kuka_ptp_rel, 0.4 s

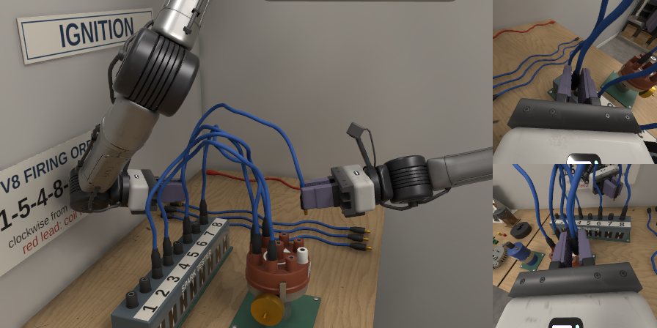R joints -21 32 -81 105 103 -20 57, -115 54 223, -26 95 -15, 97 26 -3, 14. L joints -52 2 38 81 110 -100 42, -46 326 175, 57 -81 -17, -82 -57 0, 14. Torso joints 640. Base. Camera -856 -17 560, 91 22 -35, 24 -97 0

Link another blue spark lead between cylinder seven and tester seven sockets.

R: PTP_REL {A1 -6.67, A2 -7.26, A3 8.29, A4 -9.90, A5 9.46, A6 -6.74, A7 -16.12}
R: GRIP(0.5)
L: PTP_REL {A1 2.29, A2 3.93, A3 -7.96, A4 -4.90, A5 -2.46, A6 -2.97, A7 -5.64}
L: GRIP(0.0)
